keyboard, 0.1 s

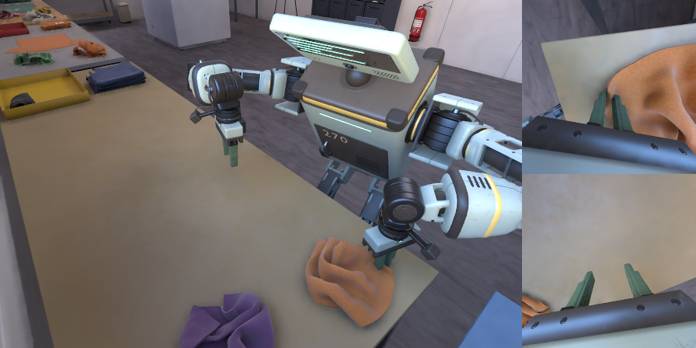R -88 492 717, -1 100 -1, -37 1 93, 54. L 295 610 438, 7 100 2, -94 7 -34, 13. Base. Camera 626, 0 61 79, 100 0 0

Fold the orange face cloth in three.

L> j1
